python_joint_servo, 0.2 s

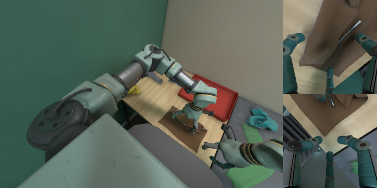R joints 88 52 -106 135 -124 73 -40, 351 -153 75, 2 28 -96, 25 -93 -26, 40, tips 0 -28 146, 24 14 147, -24 14 146. L joints 89 12 -109 99 -118 84 -60, 447 0 41, 0 0 -100, -56 -83 0, 121, tips 0 69 147, 59 -34 147, -60 -35 147. Torso joints 360. Base. Camera 85 48 590, 49 41 -77, 64 -77 0
right.servo_j([1.534, 0.899, -1.854, 2.360, -2.172, 1.282, -0.693])
right.gripper.move(0.040)
right.move_thumb(0.000, -0.028, 0.146)
right.move_index(0.024, 0.014, 0.147)
right.move_middle(-0.024, 0.014, 0.146)
left.servo_j([1.559, 0.206, -1.902, 1.729, -2.068, 1.470, -1.050])
left.gripper.move(0.121)
left.move_thumb(0.000, 0.069, 0.147)
left.move_index(0.059, -0.034, 0.147)
left.move_middle(-0.060, -0.035, 0.147)
torso.move(0.360)
base.move(0.000, 0.000, 0.000)

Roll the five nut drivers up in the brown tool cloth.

right.gripper.move(0.039)
left.servo_j([1.526, 0.200, -1.918, 1.708, -2.091, 1.446, -1.043])
left.gripper.move(0.122)
